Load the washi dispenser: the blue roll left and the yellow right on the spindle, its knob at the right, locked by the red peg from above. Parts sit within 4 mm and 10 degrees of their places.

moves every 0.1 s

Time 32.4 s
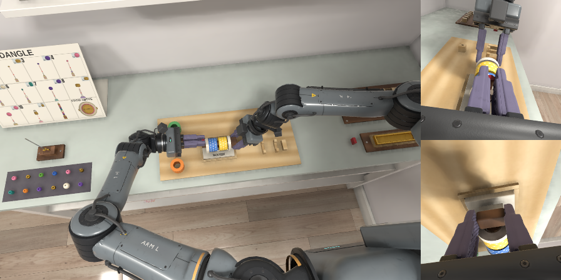C569 R520719333457590495513500401037e620635325 L493706329598514513513500401010e440641252

hold
L499500501500500500500
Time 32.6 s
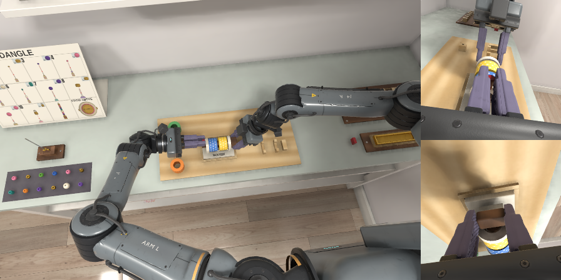C569 R520719333457590495513500401037e620635325 L493706329598515513513500401010e440641252

L500500500
hold
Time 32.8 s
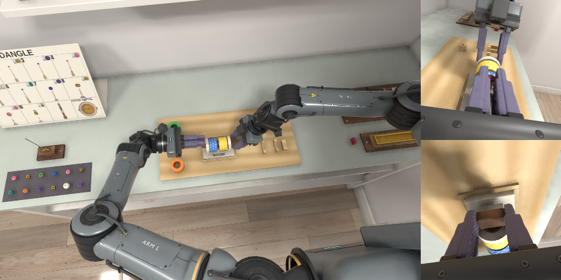C569 R520719333457590495513500401037e620635325 L493706329598514513513500401010e440642252

L500501500
L500503500
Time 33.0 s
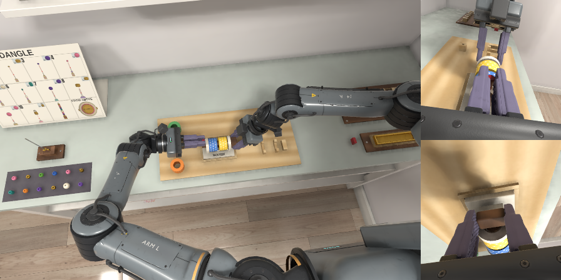C569 R520719333457590495513500401037e620635325 L493707329598514513513500401010e440642252

L500506500
L500508500
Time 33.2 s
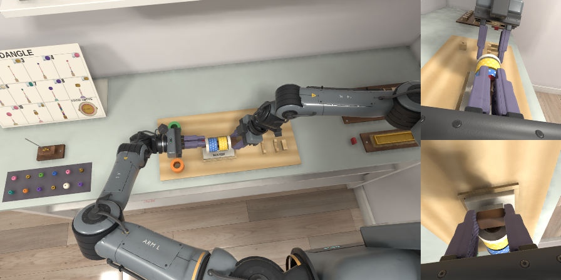C569 R520719333457590495513500401037e620635325 L493708329598514513513500401010e440642253

L500509500
L500509500
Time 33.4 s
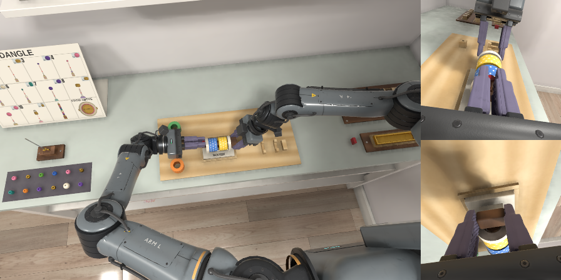C569 R520719333457590495513500401037e620635325 L493710329598514513513500401010e441644253

L500510500
L500509500
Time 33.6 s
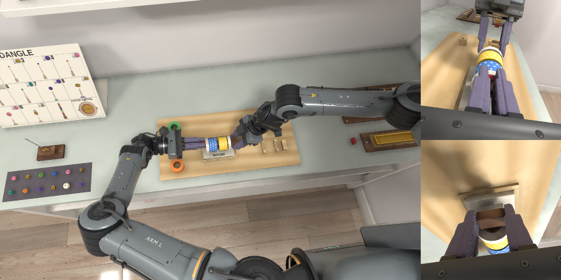C569 R520719333457590495513500401037e620635325 L493713329598514513513500401010e442645254

L500506500
hold
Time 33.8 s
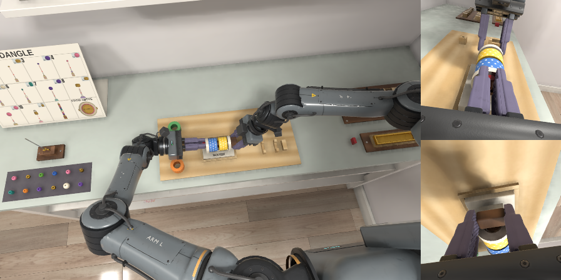C569 R520719333457590495513500401037e620635325 L493713330598514513513500401010e442646255

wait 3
R499500500500500500519 L500500500500500500524
hold
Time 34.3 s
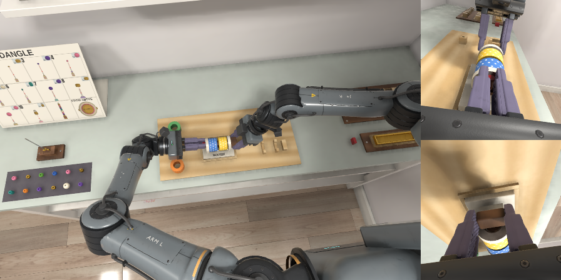C569 R520719333458590495513500401037e620635325 L493713330598514513513500401010e442646255

R500500500
hold
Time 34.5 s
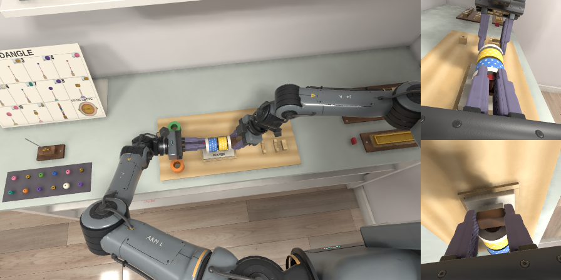C569 R520719333457590495513500401037e620635325 L493713329598514513513500401020e442646255

hold
hold
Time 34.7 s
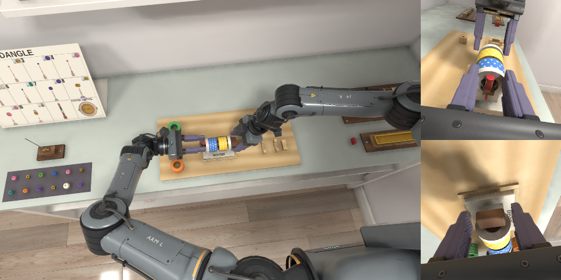C569 R520719333457590495513500401056e620635325 L493713329598514513513500401034e442646255

hold
hold
R507495501 L492496499
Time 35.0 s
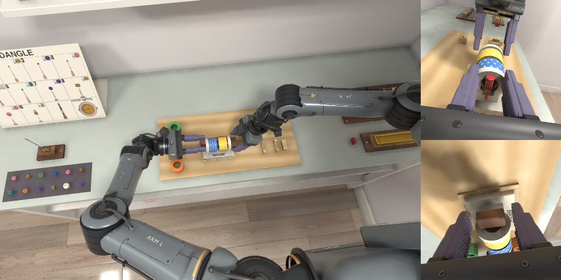C569 R520719333457590495513500401056e620635325 L493713329598514513513500401034e442646255

R521486502 L477489497
R532475504e535482508 L466478496
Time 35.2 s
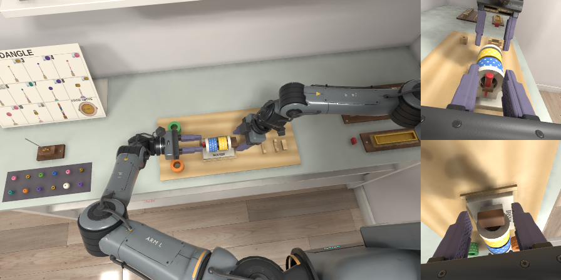C569 R524716333457590495513500401056e625634326 L488711329598514513513500401034e441644254

R538464505 L464467496
R536462505 L466464497
